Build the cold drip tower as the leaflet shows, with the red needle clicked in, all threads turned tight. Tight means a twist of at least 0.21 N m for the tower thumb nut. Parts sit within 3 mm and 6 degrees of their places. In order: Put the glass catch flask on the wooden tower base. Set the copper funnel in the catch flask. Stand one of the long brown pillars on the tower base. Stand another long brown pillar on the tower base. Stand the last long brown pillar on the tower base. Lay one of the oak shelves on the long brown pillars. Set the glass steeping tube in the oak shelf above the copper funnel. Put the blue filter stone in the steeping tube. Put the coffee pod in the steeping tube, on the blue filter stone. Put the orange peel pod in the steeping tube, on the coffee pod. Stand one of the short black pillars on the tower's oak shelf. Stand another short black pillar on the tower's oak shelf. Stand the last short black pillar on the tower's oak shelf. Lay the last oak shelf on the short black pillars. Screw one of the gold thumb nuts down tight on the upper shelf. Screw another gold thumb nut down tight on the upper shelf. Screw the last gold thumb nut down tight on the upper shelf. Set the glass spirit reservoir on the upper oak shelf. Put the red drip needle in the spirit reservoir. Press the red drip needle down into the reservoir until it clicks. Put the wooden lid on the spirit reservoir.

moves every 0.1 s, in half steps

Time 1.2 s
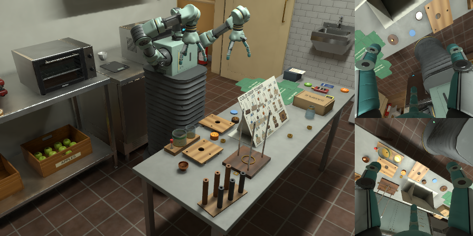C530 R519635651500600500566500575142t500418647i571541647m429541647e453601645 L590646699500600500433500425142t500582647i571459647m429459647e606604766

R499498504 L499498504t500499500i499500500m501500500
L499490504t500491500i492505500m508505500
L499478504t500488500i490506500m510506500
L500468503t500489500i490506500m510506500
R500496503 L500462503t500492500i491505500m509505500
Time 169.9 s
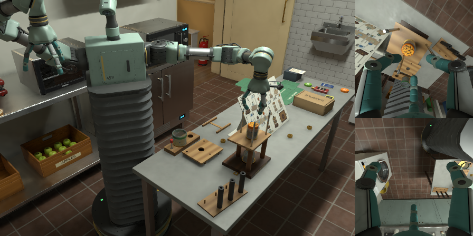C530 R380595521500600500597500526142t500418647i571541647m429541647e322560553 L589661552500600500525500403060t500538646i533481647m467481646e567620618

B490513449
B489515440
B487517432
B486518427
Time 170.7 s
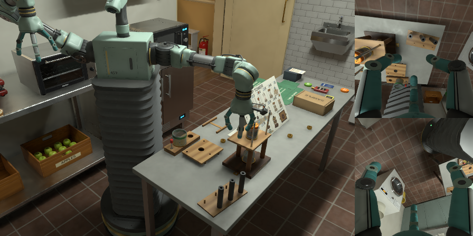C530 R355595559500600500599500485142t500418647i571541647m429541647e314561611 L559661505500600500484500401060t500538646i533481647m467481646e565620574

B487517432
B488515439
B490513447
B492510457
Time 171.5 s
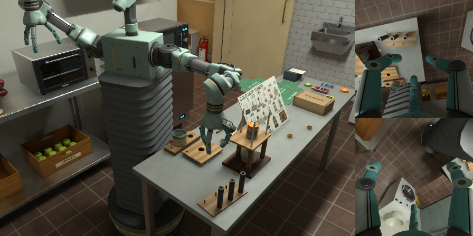C530 R348595586500600500592500461142t500418647i571541647m429541647e321561647 L532661483499600500460499408060t500538646i533481647m467481646e555620548

hold
hold
hold
L502498507i499500500m501500500
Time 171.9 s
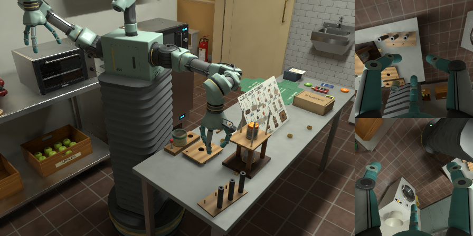C530 R348595586500600500592500461142t500418647i571541647m429541647e321560647 L532661483499600500460499408060t500538646i533481647m467481646e555620548

L514512512t500499500i498501500m502501500
L529530522t500495499i493504498m507504498
L549556532t500499500i498501500m501501500
L566574543t500495499i494504499m506503499
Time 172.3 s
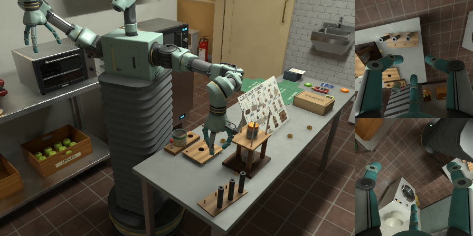C530 R348595586500600500592500461142t500418647i571541647m429541647e321560647 L536666485499600500460499408052t500535646i529483646m471483646e558621552

L576586549t500499501i501499501m499500501
L581590553t500497499i496502499m504502499
L584590553t500501501i502499501m498499501
L584592553500498500500
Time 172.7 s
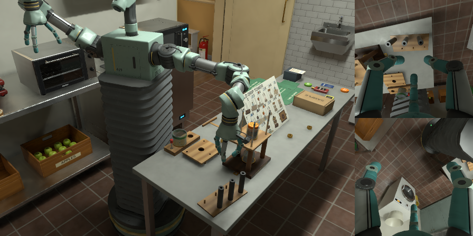C530 R348595586500600500592500461142t500418647i571541647m429541647e321560647 L550681493499600500460499408048t500533646i527484646m472484646e567623563

L581592553
L581592553
L581592550
L578590548
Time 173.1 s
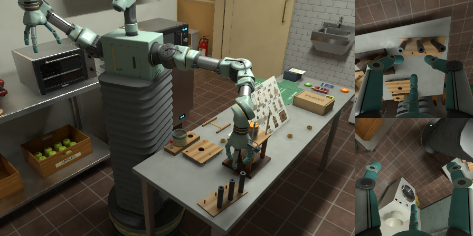C530 R348595586500600500592500461142t500418647i571541647m429541647e321561646 L563698502499600500461500408052t500534647i529483647m470483647e571621570

L557582538498500499500
L536568526
L515544513
L505522507
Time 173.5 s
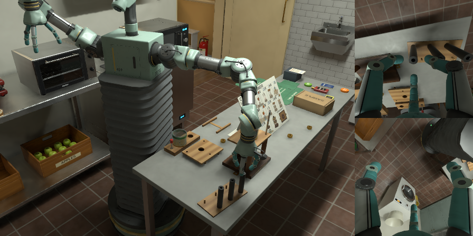C530 R348595586500600500592500461142t500418647i571541647m429541647e321561646 L571710507500600500461500408052t500534647i529483647m470483647e572622571

hold
hold
hold
L500506503501500498500t500495500i496502500m504502500
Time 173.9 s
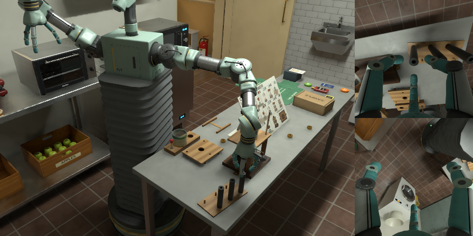C530 R348595586500600500592500461142t500418647i571541647m429541647e321561646 L571711507500600500461500408052t500534647i529483647m470483647e572622571

L500516503t500494500i495503500
L499528502t500494500i495503500m505503500
L499530502t500494500i495503500m504503500
L499526502t500494500i495503500m504503500
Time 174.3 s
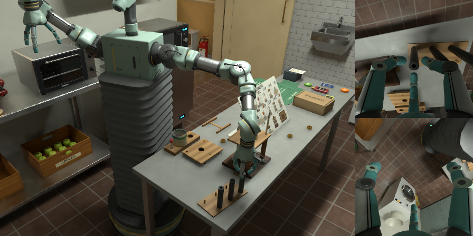C530 R348595586500600500592500461142t500418647i571541647m429541647e321561646 L571716507500600500461501408037t500526647i523487647m476486647e571625570

L499520502t500494500i495503500m505502500
L500510503t500494500i495503500m505502500
Lt500494500i495503500m505502500
Lt500494500i495503500m504503500
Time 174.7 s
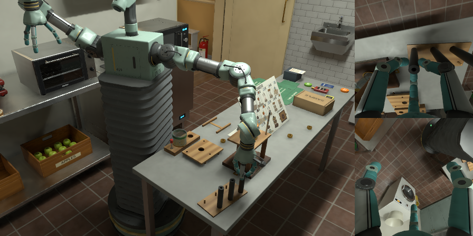C530 R348595586500600500592500461142t500418647i571541647m429541647e321561646 L571719507500600500461500408024t500518647i517490647m481489647e570626569

Lt500494500i495503500m504503500
Lt500494500i495503500m505503500
Lt500497498i496502498m504502498
Lt500494496i491506494m509505495
